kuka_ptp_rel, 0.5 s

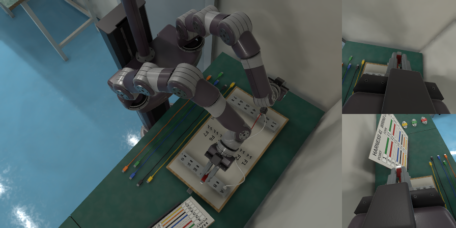R joints -14 47 1 92 125 -71 -41, 503 -256 309, -1 -80 -60, -100 1 1, 15. L joints -14 46 3 93 124 -70 -41, 501 260 308, -1 80 -59, 100 0 -1, 15. Torso joints 821. Base. Camera 613 -428 1305, -35 26 -90, 75 66 -10

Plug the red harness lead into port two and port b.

R: PTP_REL {A1 0.81, A2 5.05, A3 -2.15, A4 -7.97, A5 0.99, A6 -2.54, A7 -4.78}
R: GRIP(0.0)
L: PTP_REL {A1 0.88, A2 5.00, A3 -2.14, A4 -7.83, A5 0.84, A6 -2.29, A7 -4.67}
L: GRIP(0.0)
